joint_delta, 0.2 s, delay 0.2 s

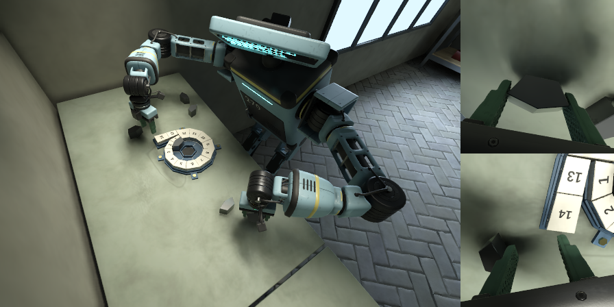R joints 127 47 -98 98 -85 87 37, 535 -259 83, 1 0 -100, -23 97 0, 51. L joints 122 62 -96 115 93 -92 -90, 436 315 52, -10 5 -99, 60 -79 -10, 66. Torso joints 390. Base. Camera 746 449 768, -46 -43 -78, -75 65 8

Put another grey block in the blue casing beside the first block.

R499500499500500499500500 L512479424682169421805490 B500500500
